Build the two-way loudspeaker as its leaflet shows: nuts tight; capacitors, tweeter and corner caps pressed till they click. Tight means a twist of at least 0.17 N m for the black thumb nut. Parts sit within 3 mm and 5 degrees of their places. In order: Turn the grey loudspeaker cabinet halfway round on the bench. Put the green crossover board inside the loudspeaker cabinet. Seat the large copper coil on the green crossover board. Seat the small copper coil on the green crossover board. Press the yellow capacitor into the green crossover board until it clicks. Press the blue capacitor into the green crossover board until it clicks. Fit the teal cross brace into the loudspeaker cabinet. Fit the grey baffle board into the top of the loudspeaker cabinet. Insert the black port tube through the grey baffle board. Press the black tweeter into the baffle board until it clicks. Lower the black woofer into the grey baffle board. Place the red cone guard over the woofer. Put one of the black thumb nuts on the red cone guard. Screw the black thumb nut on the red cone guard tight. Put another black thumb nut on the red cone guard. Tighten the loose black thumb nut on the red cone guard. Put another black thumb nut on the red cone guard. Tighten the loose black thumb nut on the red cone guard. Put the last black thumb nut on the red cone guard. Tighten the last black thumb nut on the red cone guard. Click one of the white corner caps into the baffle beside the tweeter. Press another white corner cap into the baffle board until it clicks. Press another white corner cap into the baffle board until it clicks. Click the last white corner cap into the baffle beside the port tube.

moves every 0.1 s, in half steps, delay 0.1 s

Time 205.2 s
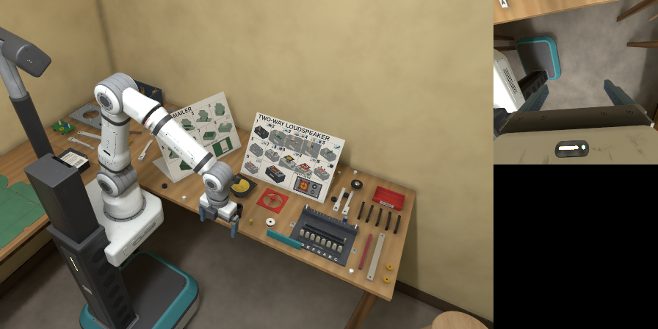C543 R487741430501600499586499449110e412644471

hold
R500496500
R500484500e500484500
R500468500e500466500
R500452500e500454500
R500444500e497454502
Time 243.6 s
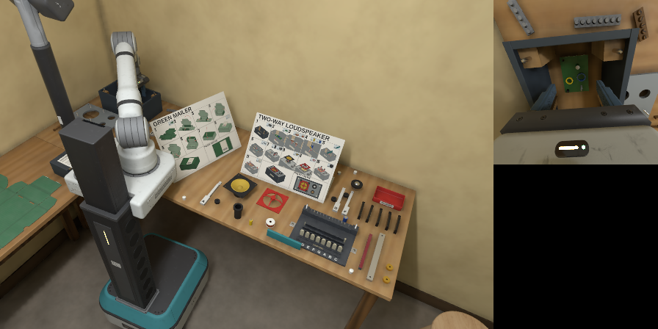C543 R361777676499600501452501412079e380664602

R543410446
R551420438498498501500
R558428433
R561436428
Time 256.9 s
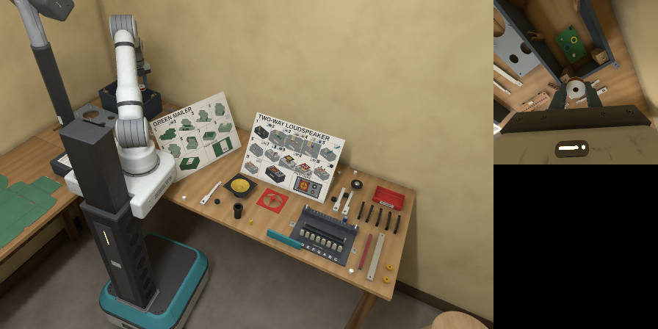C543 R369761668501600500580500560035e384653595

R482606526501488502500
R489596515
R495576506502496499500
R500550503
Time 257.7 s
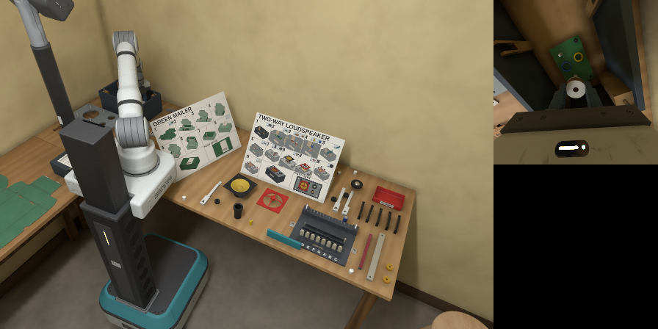C543 R365787673500600500575500566035e381668604

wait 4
R498508501
R497518502
R498528501
R500532500
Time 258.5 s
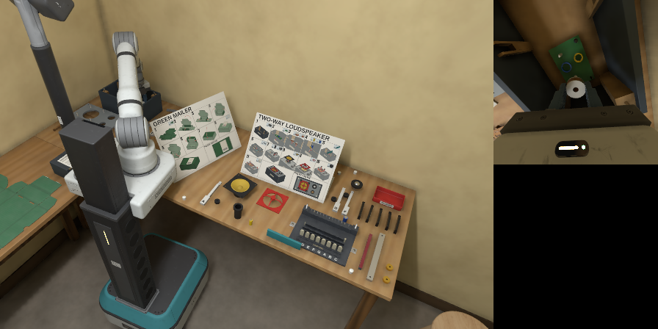C543 R365789673500600500575500566035e380670605

R500532500
R500530500
R500528500
R500524500
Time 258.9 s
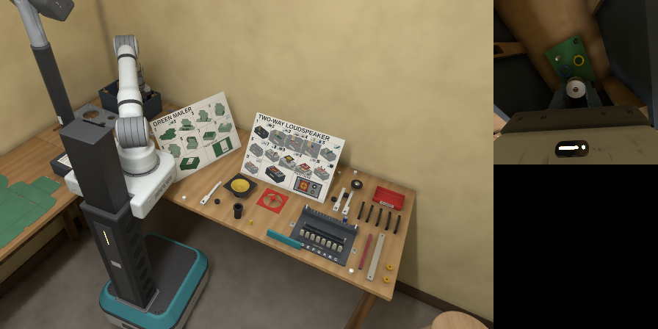C543 R365796673501600500575500566035e380675607

hold
R502504499
R502500499
hold
hold
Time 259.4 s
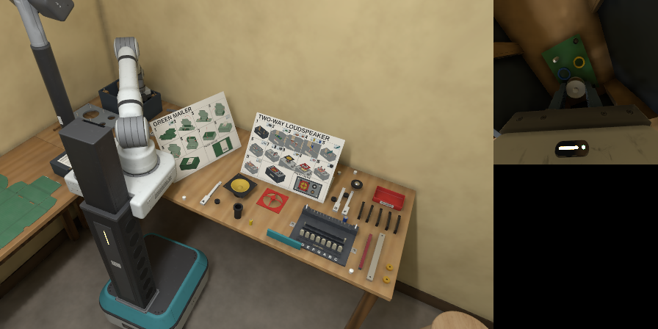C543 R365799673500600500575500566035e380676607

hold
hold
R502500499500500500510
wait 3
R498494501
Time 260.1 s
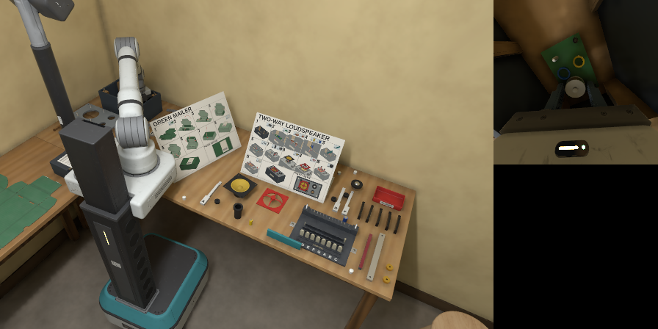C543 R365799673500600500575500566045e380676607

R498486501
R500470500
R499452498
R503428498
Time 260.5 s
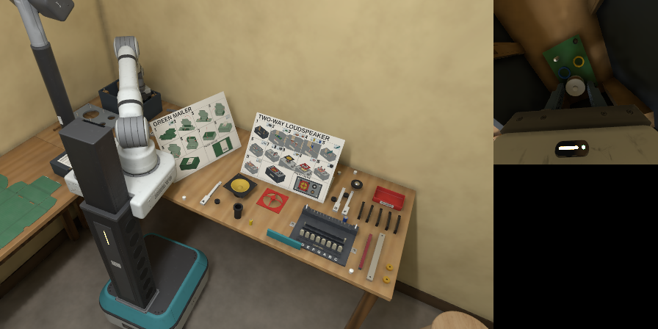C543 R365795673500600500575500566045e380672606

R508408497500502500500
R522396493500504500500
R542398486501508502500
R562410479501512502500
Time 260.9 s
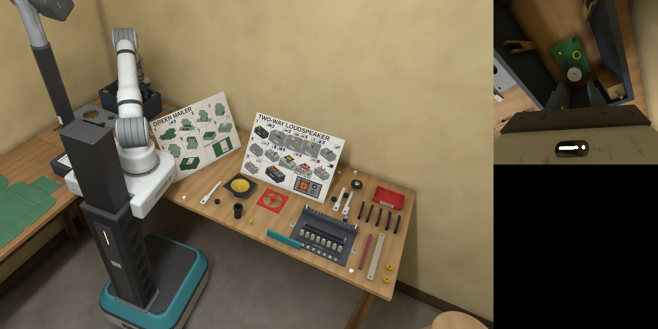C543 R368776672500600501576499565045e384658599

R580424474501514502500
R590440471501516502500
R598454468501518502500
R603462464501520502500
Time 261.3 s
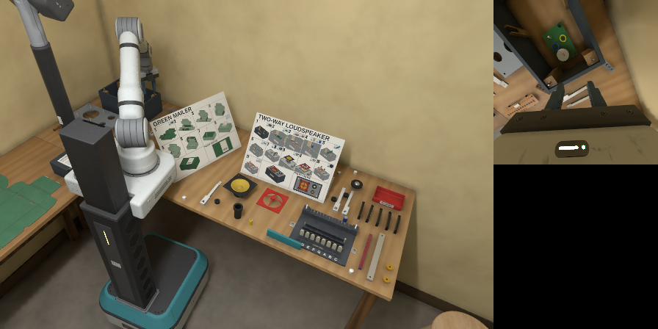C543 R384761667499600502582500557045e394646591

R603464462501520502500
R603462462503522500500
R600462461503522500500
R599462459503522500500
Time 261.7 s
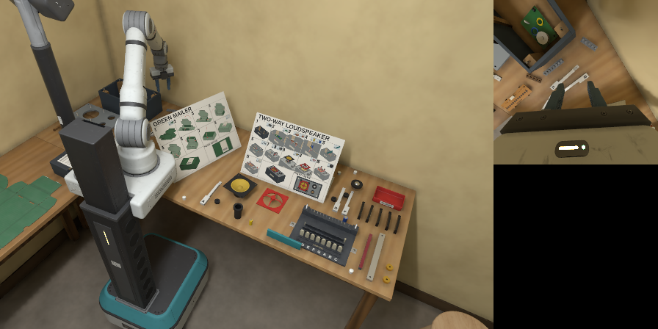C543 R406754659498600504590500543045e405638582

R598460458503522500500
R600458457503522500500
R600458457503522500500
R600460457503524500500
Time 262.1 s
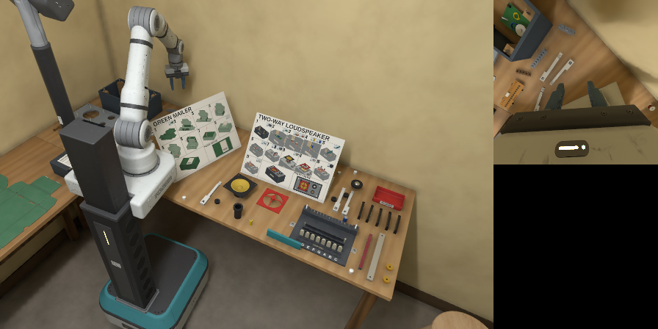C543 R426745651498600507596500529045e414631572

R597460456503524500500
R596458455503524500500
R597458453504524499500
R600462454504524499500
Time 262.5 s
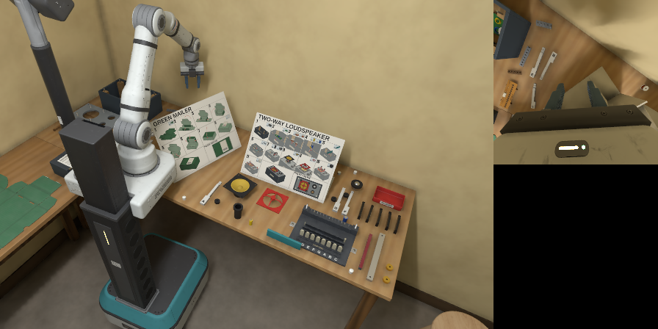C543 R447737641498599510599501512045e420627563

R601468455504526499500
R604478459503528500500
R606488459502530499500
R609502462503532498500
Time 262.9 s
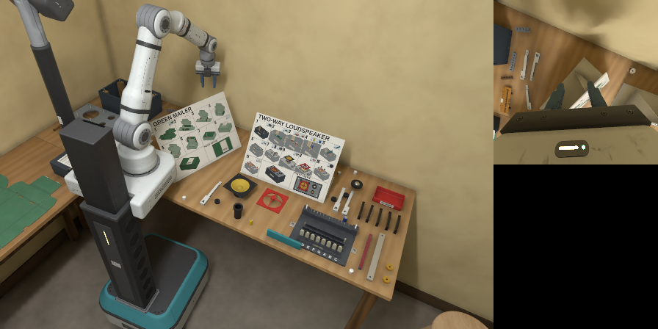C543 R468731633500599513600501493045e427625557

R610516467503532498500
R606532469503532498500
R603548474503534498500
R596560482503534498500
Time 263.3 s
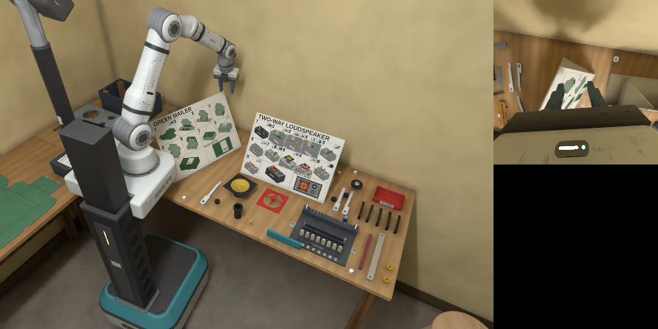C543 R490735626504599515596500470045e438630558

R588572488502532499500
R581582492502530499500
R574590496500528497500
R569594499502528496500
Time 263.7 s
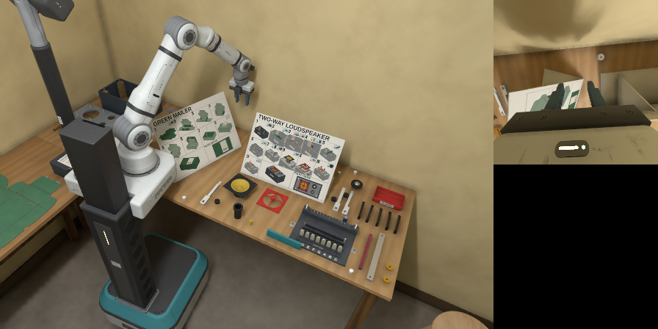C543 R508751623508599515586501449045e451640564

R566596499502528496500
R566594499502526499500
R566594499502526499500
R562588499502526499500
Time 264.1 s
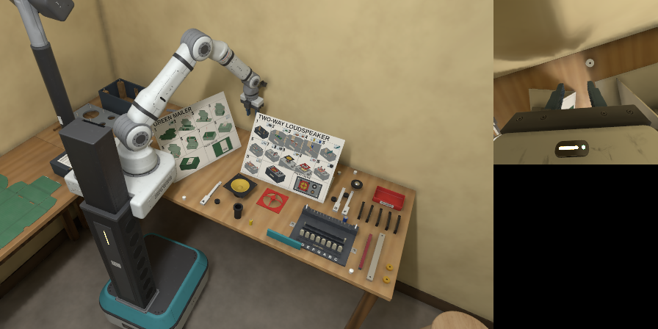C543 R522770623512598514575500434045e463655569

R554580500500524497500
R543560501500518497500
R527540500502512499500
R514520499502506499500
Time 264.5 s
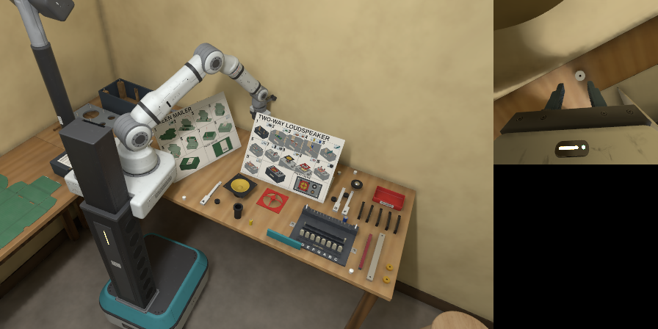C543 R533786623515598512564500423045e470667572

R504508499
hold
hold
hold
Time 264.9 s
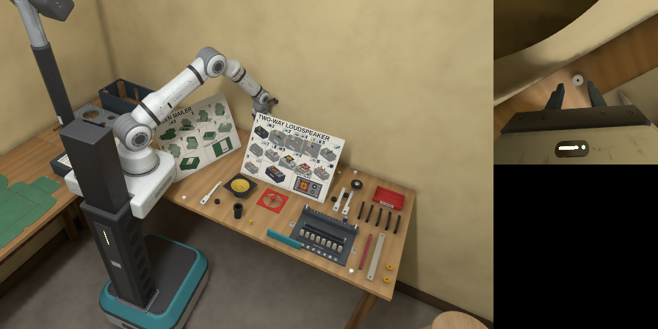C543 R534787623515598513563500422045e471668573

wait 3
R502510499500500500495
R502522499
R503542498
R504556495
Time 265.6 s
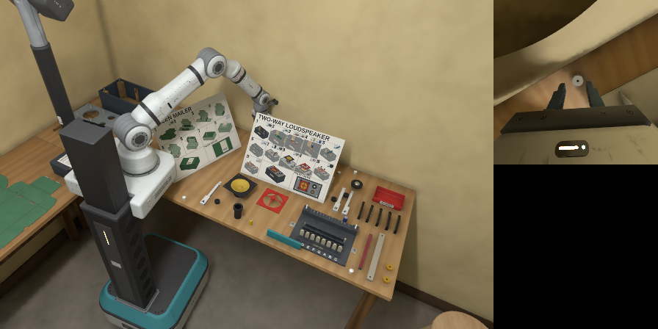C543 R534790623515598513563500422040e472671573

R504558495
R503546498
R502532499
R499524498
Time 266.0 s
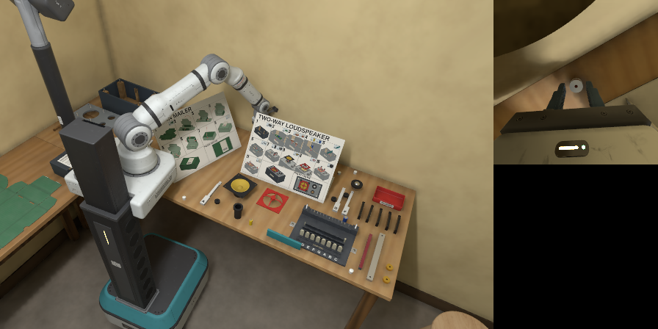C543 R535801623515598512563500422040e475678575

R499514498
hold
hold
hold
R500500500
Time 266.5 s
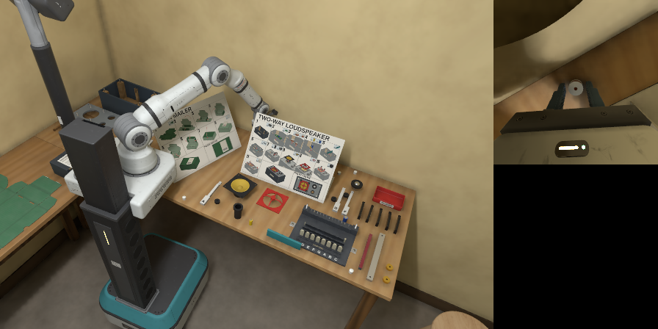C543 R535804623515598513563500422040e475679575

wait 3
R500498500499500498460
hold
R500500500500500500500
hold
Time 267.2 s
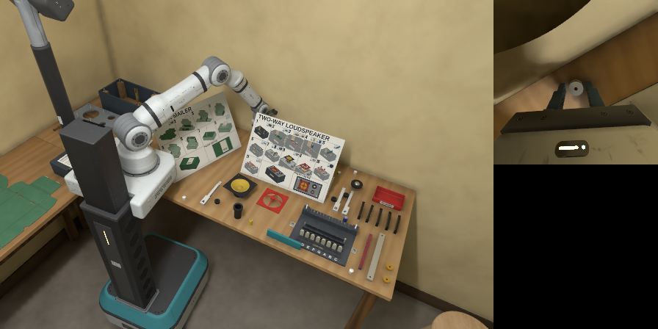C543 R535803623516598512563500422031e475679575

hold
hold
R500494500
R500484500
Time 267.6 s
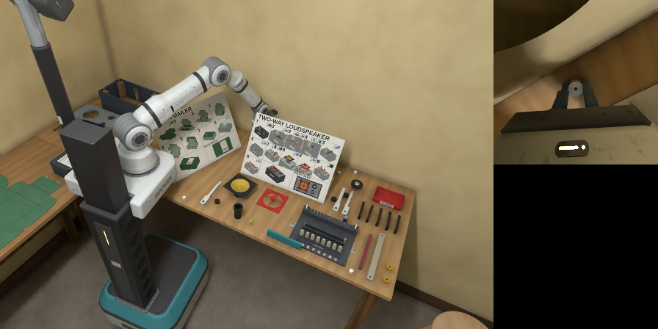C543 R535803623516598512563500422027e475679575

R500466500
R500448500
R500432500
R500422500
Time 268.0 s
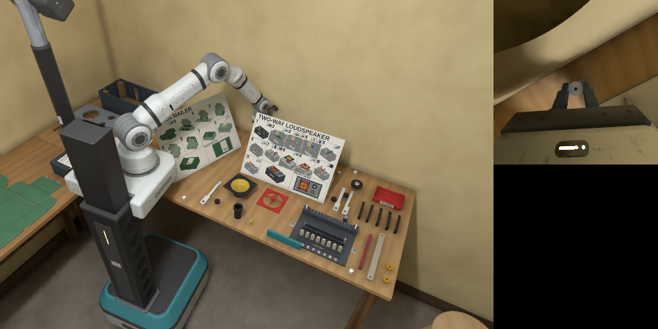C543 R535794623516598512563500422027e473673574

R489420498500496500500
R473420497500488500500
R453418497500478500500
R436414495500470500500
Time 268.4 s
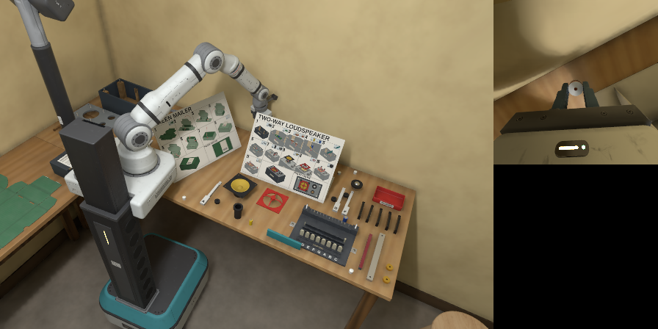C543 R530777622515598514569500427027e466659570

R424414494498466501500
R418414493500464503500
R415418493500462503500
R415418493500462500500
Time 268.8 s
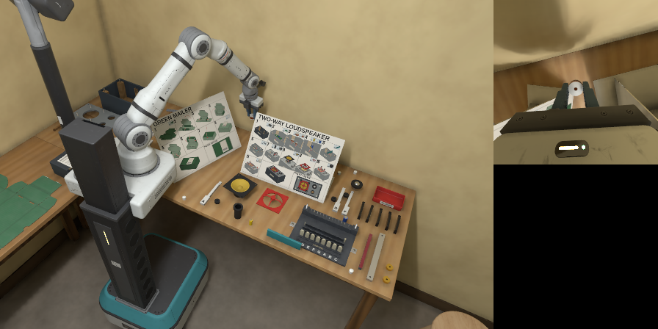C543 R514760621511598517585500447027e454643564

R412420492500462500500
R412422492501460502500
R409426495500460503500
R407430499498460501500
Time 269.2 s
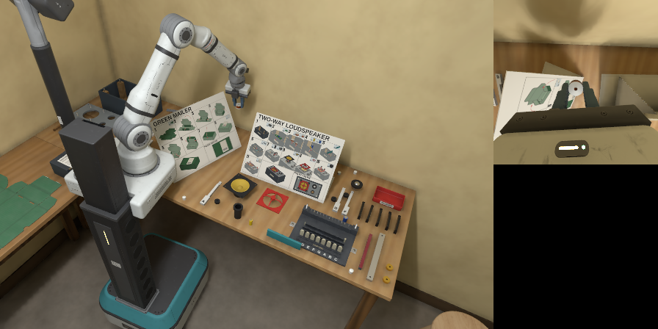C543 R496744619506598519596500472027e440630556

R401436503500460500500
R399442507501460502500
R395452512500460503500
R391464520498460501500
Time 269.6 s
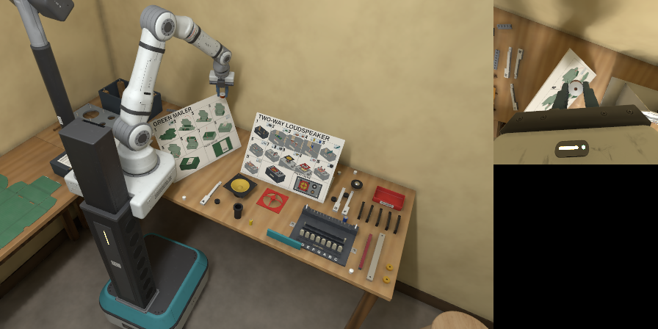C543 R475732620500598520600500500027e427622549

R388480530500462500500
R390492536501466502500
R392506542501468502500
R395520547500472500500
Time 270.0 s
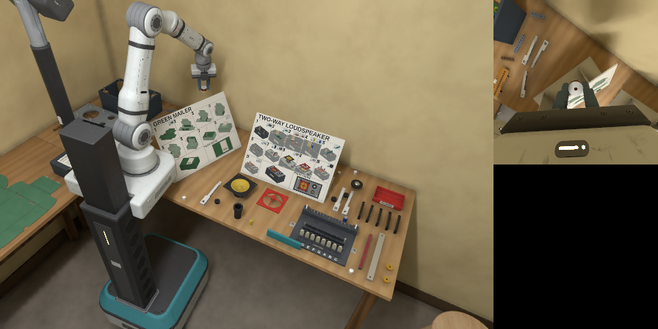C543 R452730627495598519597500526027e418620548

R401532551500474500500
R405540553500478503500
R409544555500480503500
R409546555501480502500
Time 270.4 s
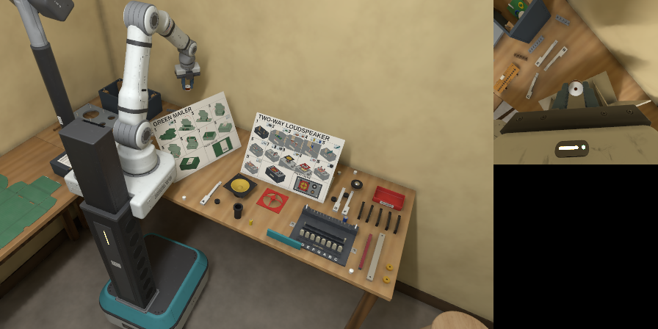C543 R432737638492598518591500541027e414623557

R407546556501478502500
R406546554501478502500
R407544553500476500500
R406544551502476499500
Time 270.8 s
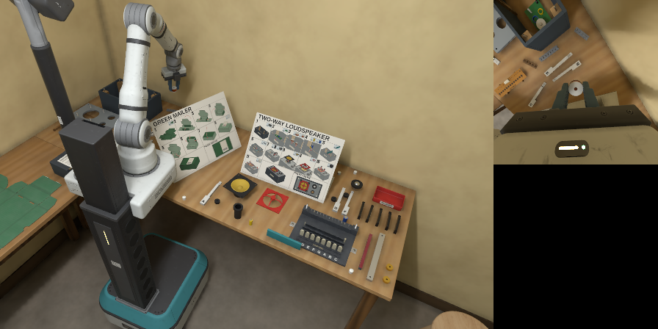C543 R412747649489598516583500556027e409629570

R406544551503474500500
R405542550501474502500
R405542550501472502500
R403540551500472500500
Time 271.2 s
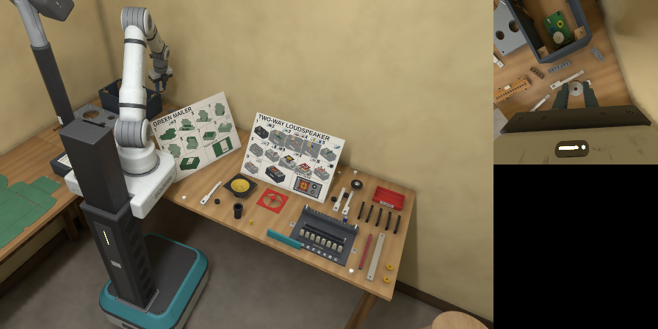C543 R393756659486598514571500570027e401637581

R402540549500470500500
R403540547501470502500
R403544547501470502500
R404546545501470502500
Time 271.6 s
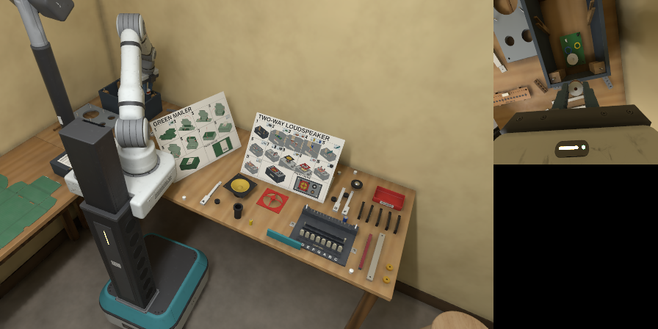C543 R373764669484598511555500584027e391648592

R409552545500470500500
R412560542501472502500
R424566536501476502500
R445568526501482502500
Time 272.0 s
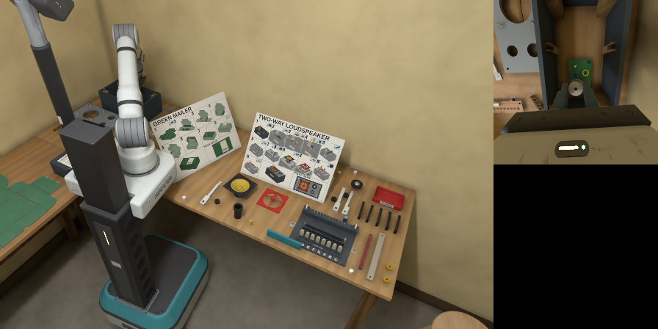C543 R354777677482598507537500593027e382663601

R467560516500490500500
R486544508500496500500
R497524502
R500508500
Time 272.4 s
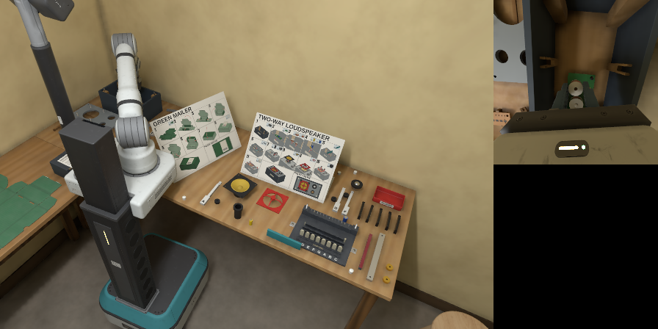C543 R350786680481598506532500595027e379672605

hold
hold
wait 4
R499510498
R498520497
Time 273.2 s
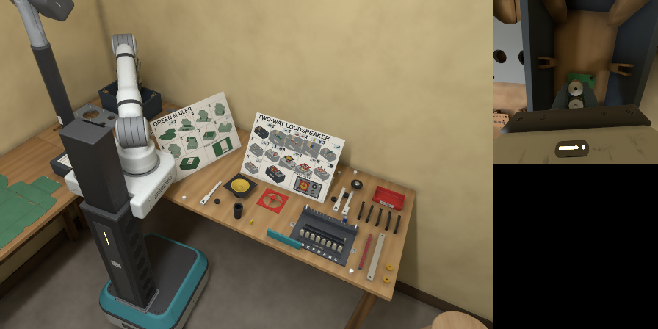C543 R350787680481598506532500595027e379672605

R499530498
R500532500
R500532500
R502532499
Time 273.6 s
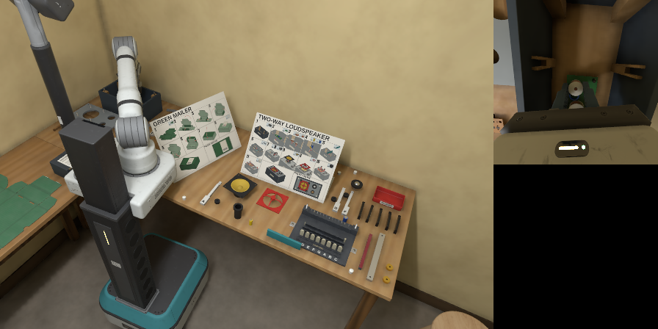C543 R350794679481598506532500595027e378676607

R500530497
R500524500
hold
R500504500
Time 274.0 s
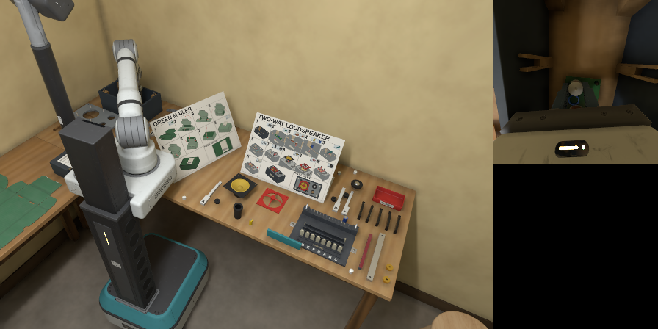C543 R350798679481598506532500595027e378679608

hold
hold
R500502500500500500500
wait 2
R500502500500500500510
R500502500500500500507
hold
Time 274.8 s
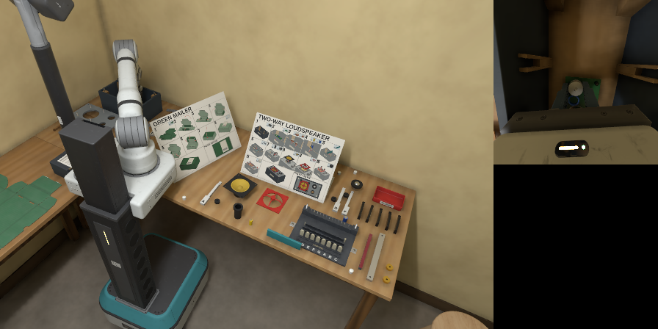C543 R350798679481598507532500595031e378679608

hold
R500492500
R500484500
R500468500
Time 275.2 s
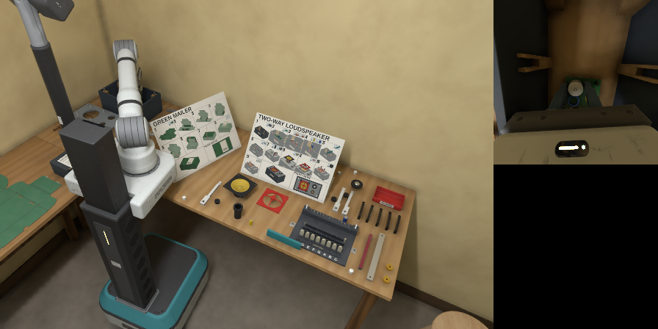C543 R350798679481598507532500595034e378678608

R499452498
R505430494
R516412488499502498500
R534404475499506498500
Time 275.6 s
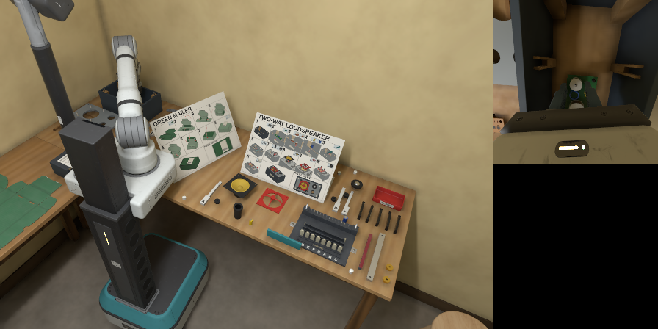C543 R350787679481598507532500595034e379669604

R552410462498510497500
R567420449498512497500
R575430443496512495500
R579436439498514494500
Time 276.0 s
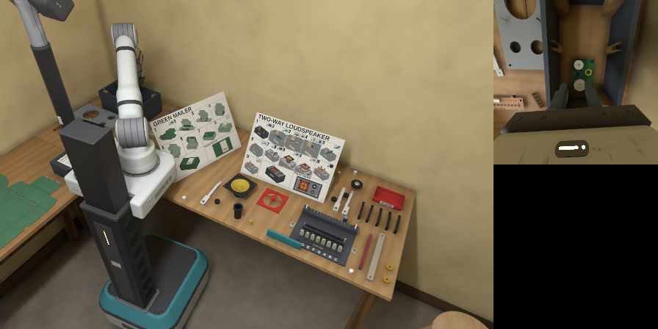C543 R361769670484598507539500592034e386651594

R581442438498516494500
R580446434496516495500
R581448431496516495500
R578450428496516495500
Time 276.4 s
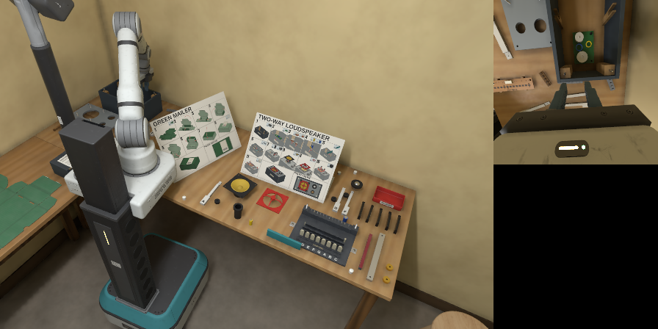C543 R378757657488599507549500587034e394637581

R578452423496516495500
R576454422495518496500
R575456420496520498500
R573458417498520497500
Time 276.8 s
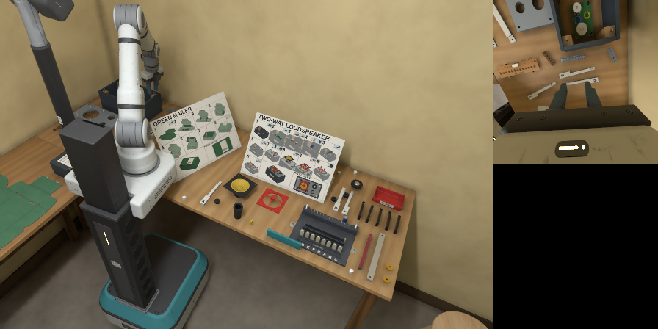C543 R394747642491599506559500580034e401626566

R572458415496518495500
R569460415496518495500
R569462415496520498500
R569464412496522498500
